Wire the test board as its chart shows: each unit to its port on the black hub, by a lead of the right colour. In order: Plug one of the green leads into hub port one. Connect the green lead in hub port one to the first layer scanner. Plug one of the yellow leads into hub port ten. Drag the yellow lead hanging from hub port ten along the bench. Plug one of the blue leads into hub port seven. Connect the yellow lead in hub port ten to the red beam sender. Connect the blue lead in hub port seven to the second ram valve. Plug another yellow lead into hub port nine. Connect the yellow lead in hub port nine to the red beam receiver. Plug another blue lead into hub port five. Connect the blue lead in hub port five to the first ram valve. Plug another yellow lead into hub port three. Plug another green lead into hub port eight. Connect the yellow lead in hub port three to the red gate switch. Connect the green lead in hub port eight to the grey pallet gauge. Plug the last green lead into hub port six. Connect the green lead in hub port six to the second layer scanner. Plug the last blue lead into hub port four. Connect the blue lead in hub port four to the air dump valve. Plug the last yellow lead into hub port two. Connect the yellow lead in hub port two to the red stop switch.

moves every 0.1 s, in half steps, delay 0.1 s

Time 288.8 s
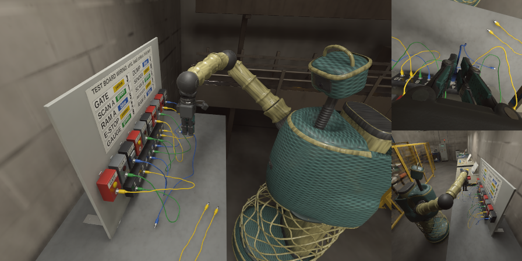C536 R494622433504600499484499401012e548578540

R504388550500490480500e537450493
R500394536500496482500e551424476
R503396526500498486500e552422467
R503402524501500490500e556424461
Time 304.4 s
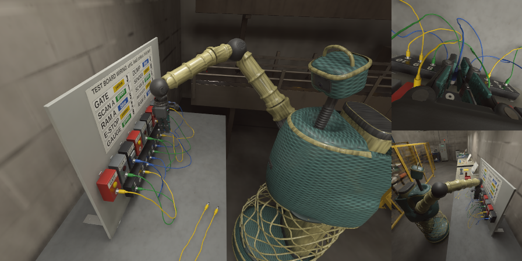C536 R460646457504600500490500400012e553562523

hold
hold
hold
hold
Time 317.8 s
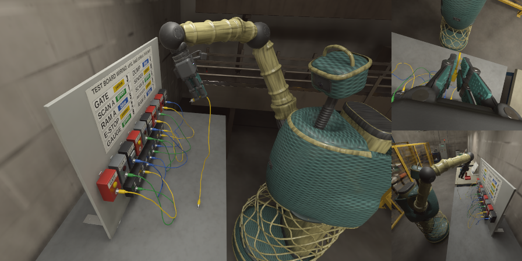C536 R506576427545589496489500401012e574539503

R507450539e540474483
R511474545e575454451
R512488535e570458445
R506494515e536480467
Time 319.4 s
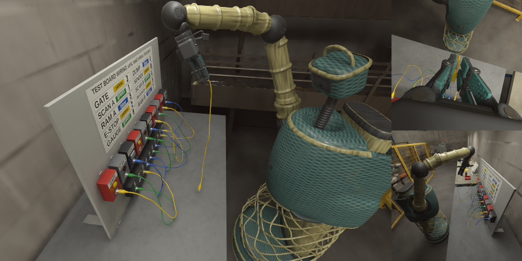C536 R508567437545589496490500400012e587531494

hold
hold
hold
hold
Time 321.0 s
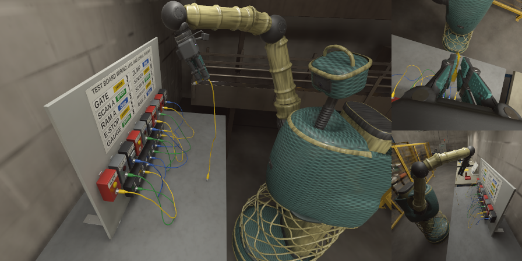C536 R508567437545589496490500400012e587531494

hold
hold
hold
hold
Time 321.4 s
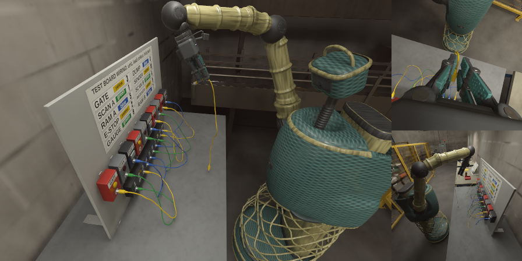C536 R508567437545589496490500400012e587531494

hold
hold
hold
hold
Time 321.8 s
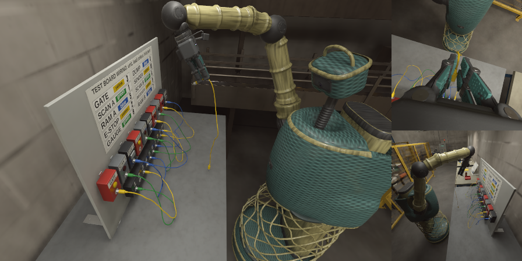C536 R508567437545589496490500400012e587531494

hold
hold
hold
hold
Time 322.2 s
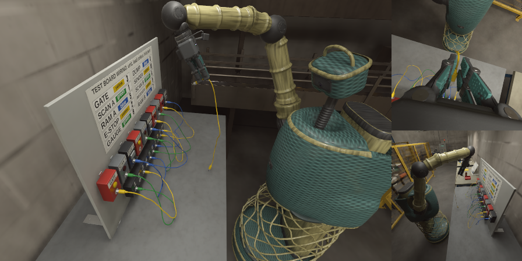C536 R508567437545589496490500400012e587531494

hold
hold
hold
hold
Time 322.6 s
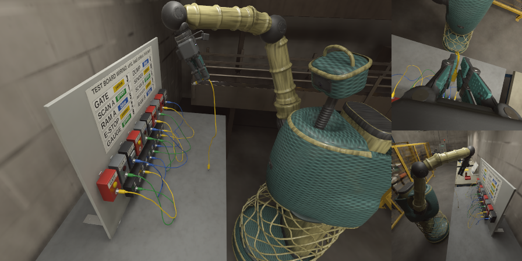C536 R508567437545589496490500400012e587531494

hold
hold
hold
hold
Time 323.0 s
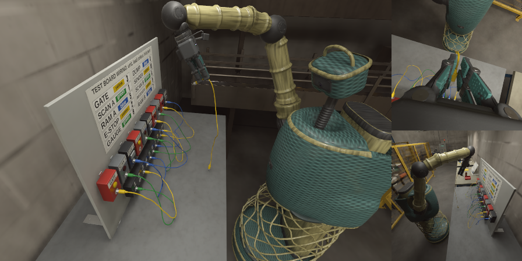C536 R508567437545589496490500400012e587531494

hold
hold
hold
hold
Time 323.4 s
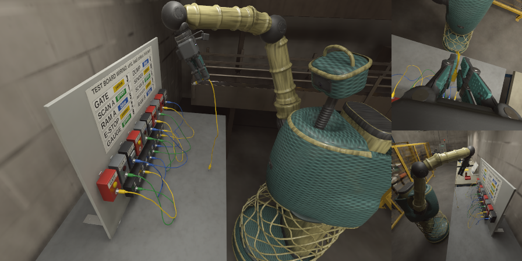C536 R508567437545589496490500400012e587531494

R499516494
R499536488500502502500
R495562478500502504500
R494584470501500510500
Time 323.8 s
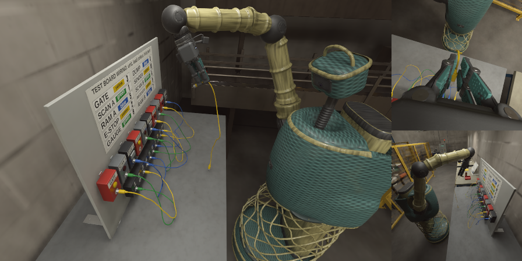C536 R507572435544589495489500401012e587531494

R495602460502500516500
R496612452501500522500
R494614448501500528500e515492478
R491616445502500532500e515492472
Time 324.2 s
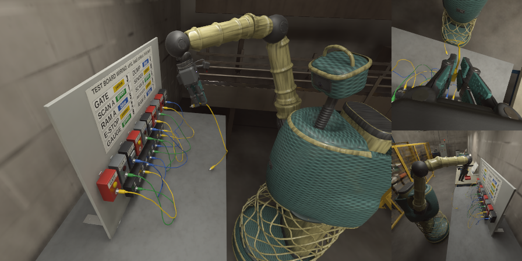C536 R506596426533594497490500401012e589530489

R489616445502500532500e514492464
R487614445498500532500
R480616450490502531500
R473616459482502530500
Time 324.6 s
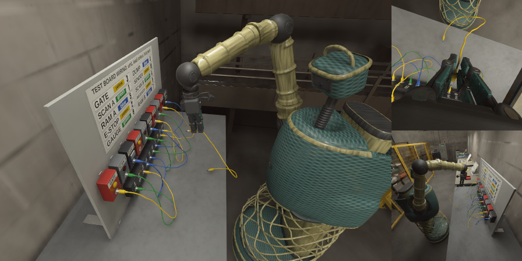C536 R503622413511599497490498401012e589529481

R463616474475502529500
R452616486473504523500
R439610499472504516500e421540550
R429602511471502510500
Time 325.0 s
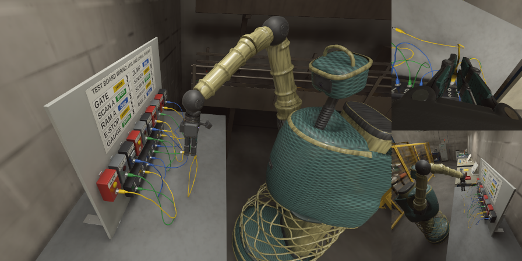C536 R494648408493598480490479403012e578535486

R414590520475500507500
R402576522480500504500
R392566507488502503500
R392562489496502502500
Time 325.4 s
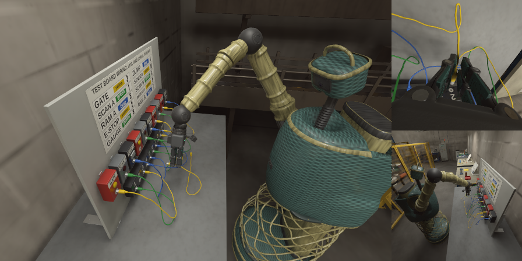C536 R474667412490593464490463408012e556551496

R412562468
R438560455
R463548460
R479532472
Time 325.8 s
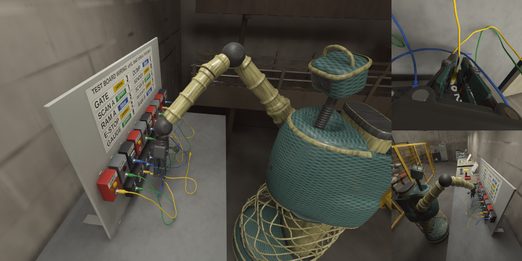C536 R457681405490593464490463408012e542563487

R490514485
hold
hold
hold
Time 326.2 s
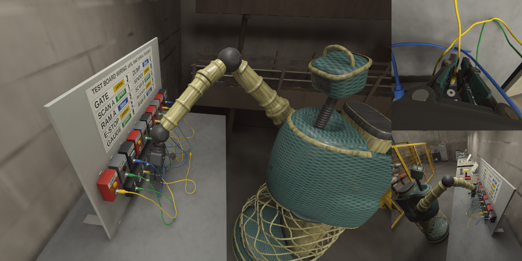C536 R455684402489592463490462408012e541564485

hold
hold
hold
R485494496
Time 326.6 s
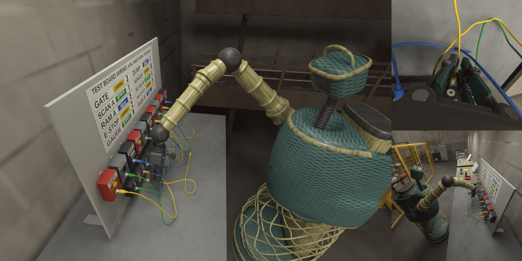C536 R455683402489592463490462408012e540564485

R473490493
R473494495e486516500
R480498498
R482500502
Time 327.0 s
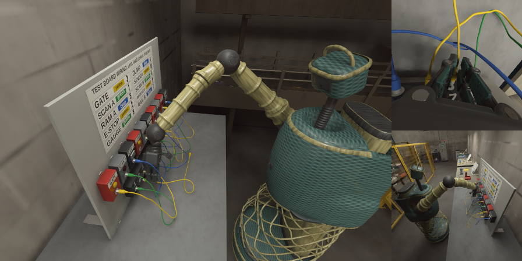C536 R450682401489592464490462408012e538567485

R482500502
R480500502
R476500503
hold
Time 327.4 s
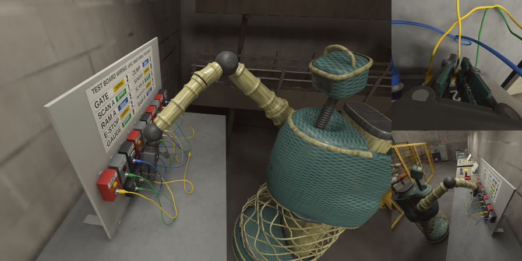C536 R447682402490593463490463408012e536569484

R488500501
hold
hold
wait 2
R496498500
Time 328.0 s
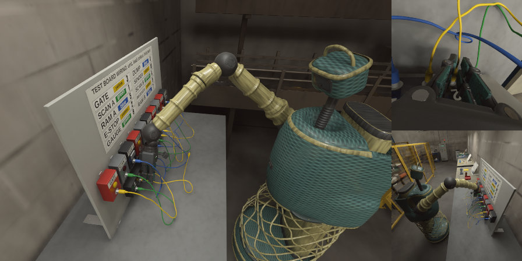C536 R447682402490593463490463408012e536570484

R502500500
hold
hold
hold
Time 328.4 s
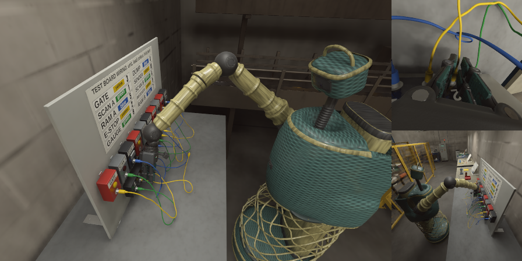C536 R447682402489592463490462408012e537569484

hold
hold
hold
R502498500500500500521
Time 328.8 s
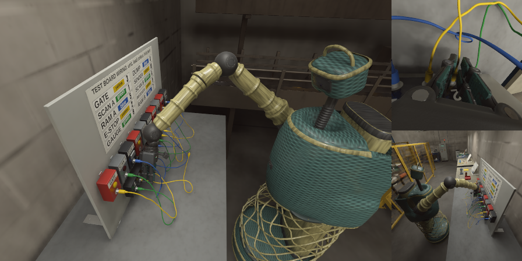C536 R447682402489592463490462408012e537569484

hold
hold
hold
hold
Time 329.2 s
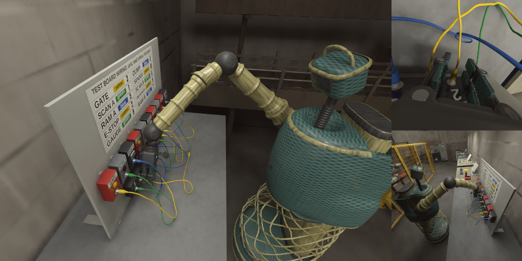C536 R447682402489592463490462408033e537569484

hold
hold
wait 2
R502498500
hold
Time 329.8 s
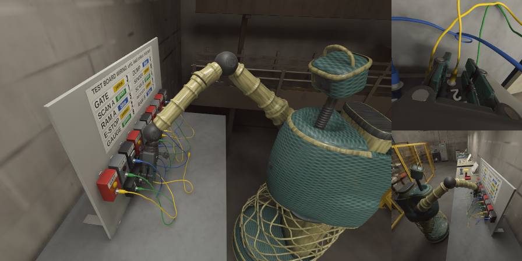C536 R447682402489592463490462408033e537569484

hold
hold
R509486505
R520470514502506500500
R531458522506526499500
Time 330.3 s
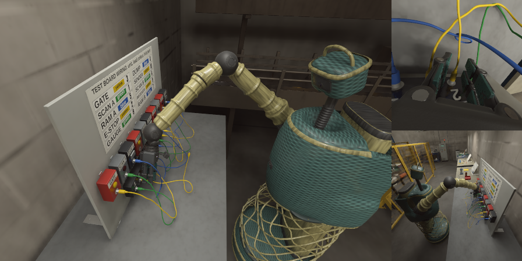C536 R448680403489592464490462408033e540565485

R538456528511548495500
R540464529515564492500
R540476531517572488500
R542486531514576486500
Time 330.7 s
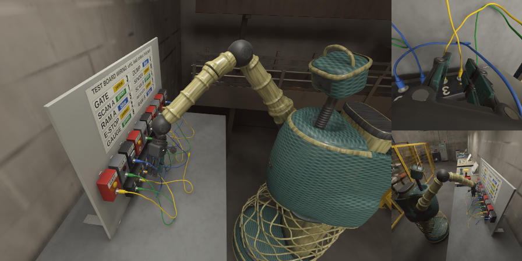C536 R457672409481596477453471417033e557549467

R542492533512576484500e561472404
R544498533512576482500e534486452
R544504533508576481500e513494492
R544512533504576479500e501498508
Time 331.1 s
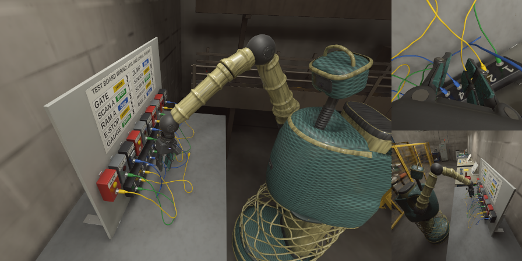C536 R466670416485599495412485455033e566545455

R546518533502574480500e497498510
R555532538502562484500e500496516
R566548544501544488500e506494513
R564564545499522494500e501498510
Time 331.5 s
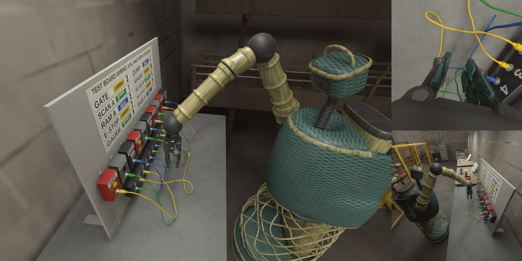C536 R478677424497600500400497504033e567544458

R555574538500506498500
R533566522
R515546510
R506522503
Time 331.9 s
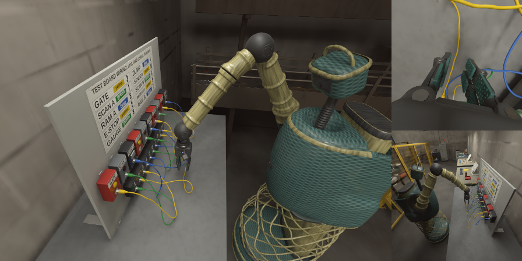C536 R487691431499600500401499510033e564545458

R502506500
hold
hold
R502518500500500500484
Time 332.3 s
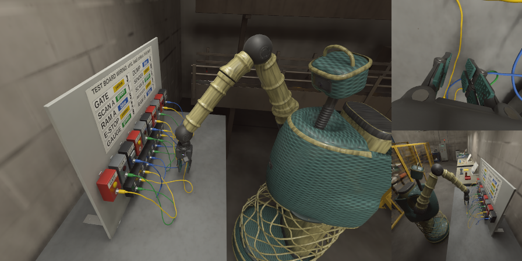C536 R488693431499600500401499510033e564546458

R502534500
R500540498
R500536500
R500528500
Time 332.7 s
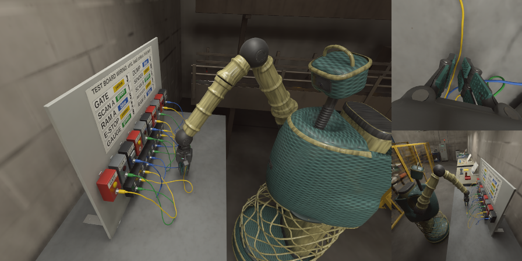C536 R488701431499600500401499510017e559550456

R500518500
R500510500
hold
R502504500500500500483
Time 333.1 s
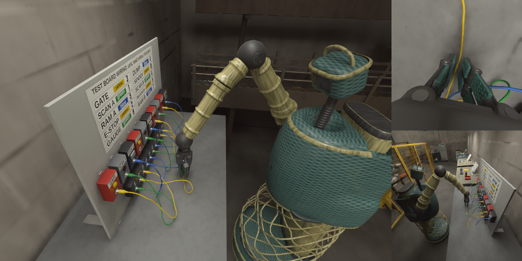C536 R488703431499600500401499510017e558551456

hold
R500504500
hold
hold
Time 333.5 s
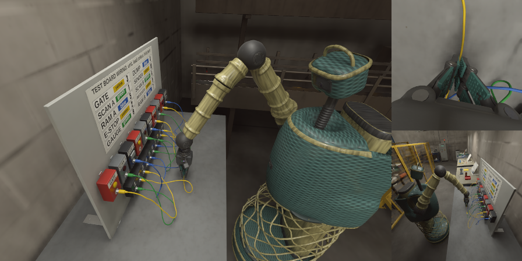C536 R488703431499600500401499510003e558551456

hold
R502500498
R515496492e506494501
R532492484500498500500
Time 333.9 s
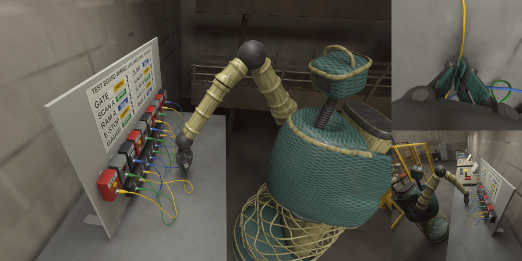C536 R490703431499600500401499510003e559550456

R551492476500496500500
R569494468500492500500
R576496463500488500500
R578498462500486498500e530480498
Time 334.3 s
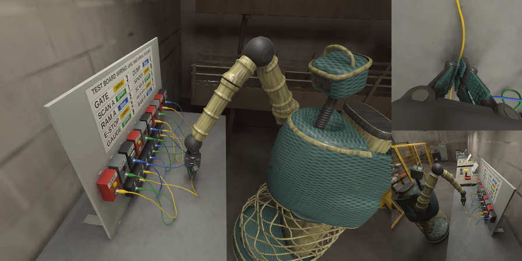C536 R503702424499600500400499504003e567546451

R576500465500486498500e521484510
R571502467500490498500e524486499
R559504473500494498500e519490490
R542506479500498500523e507496495
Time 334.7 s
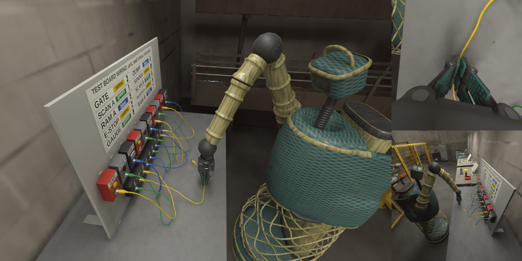C536 R519702417499600500400499496003e572542450

R521506491e498498504
Re497502504
hold
hold
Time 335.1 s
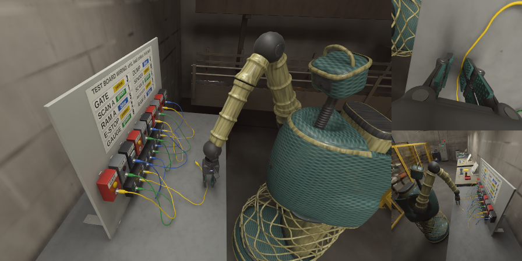C536 R522703416499600500400499496026e572542450

hold
R500488500500500500507
R497470506500498500500
R492450521498488500500
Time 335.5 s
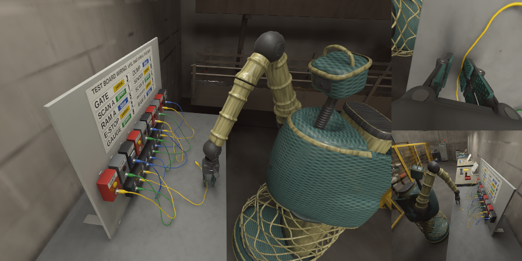C536 R521700416499600500400499496033e574541452

R484440538498478498500
R475446561498464498500
R469460576496450498500
R466476585496446498500e478506636
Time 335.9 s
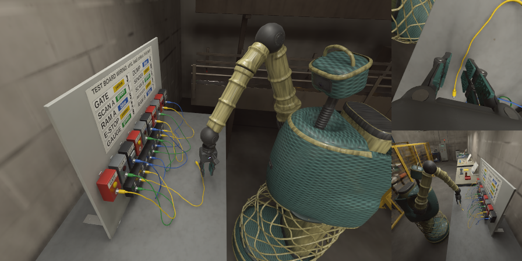C536 R516688429500600497405499469033e575536474

R466490589498450498500e475518628
R469506578500462498500
R475520563500478500500
R484528536500490500500
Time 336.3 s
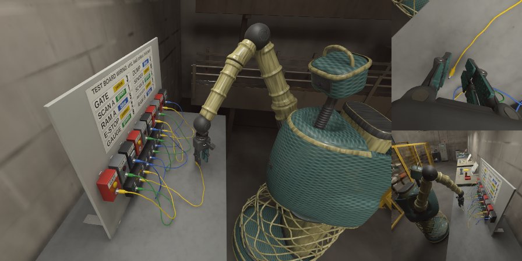C536 R510689446502600496418499443033e570541497

R494528515
R497518504
R500506500
hold
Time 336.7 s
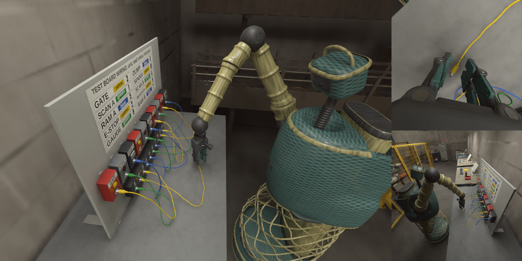C536 R509693448502600496419500442033e567543497

hold
R496506498500508500490
R490512499500518500500
R492518501500526500500
